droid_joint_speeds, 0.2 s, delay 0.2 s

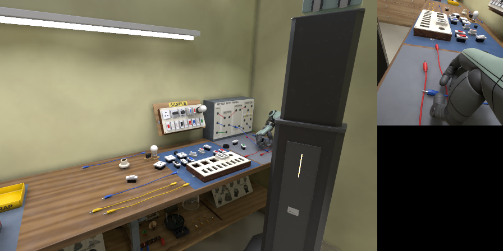R joints -39 13 70 35 -112 -91, 274 284 22, -27 -30 -92, -80 61 3, 9, tips 22 36 128, 24 76 131, 8 52 89, -13 48 80. Torso joints 766. Base. Camera -1118 -121 551, 76 59 -26, 62 -79 0

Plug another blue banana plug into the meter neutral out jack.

[0.00, 0.02, -0.11, -0.02, 0.07, -0.05, 0.92, 0.000, 0.000, 0.000, 0.000, 0.000, 0.000, 0.000, 0.000, 0.000, 0.000, 0.000, 0.000, 0.000, 0.000, 0.000, 0.00]
